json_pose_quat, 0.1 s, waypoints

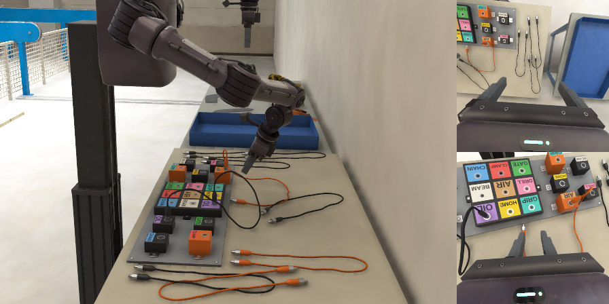R 363 39 117, -43 24 -87, 17 97 18, 33. L 344 510 455, 0 0 -100, 0 100 0, 110. Base. Camera 385 -1541 670, -5 95 -31, 100 6 2
{"right": {"position": [0.363, 0.039, 0.117], "rotation": [0.232, -0.062, -0.964, -0.110], "gripper": 0.033}, "left": {"position": [0.344, 0.510, 0.455], "rotation": [0.001, 0.000, -1.000, 0.000], "gripper": 0.110}, "base": [0.000, 0.000, 0.000]}

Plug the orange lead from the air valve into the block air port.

{"right": {"position": [0.380, 0.026, 0.092], "rotation": [0.310, -0.102, -0.943, -0.062]}, "left": {"position": [0.343, 0.511, 0.454], "rotation": [0.001, 0.000, -1.000, 0.001]}}
